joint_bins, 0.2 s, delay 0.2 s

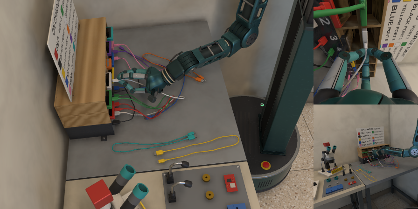R joints -43 3 96 -21 -42 64, 545 266 149, 100 4 5, -2 -55 83, 1, tips 0 -8 152, 8 5 153, -8 5 153. Torso joints 654. Base. Camera 245 1081 1058, 13 -61 -78, -99 -14 -6

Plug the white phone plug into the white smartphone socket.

128 129 127 128 128 128 0 128 128 128 128 128 128 128 128 128 128 128 128 128
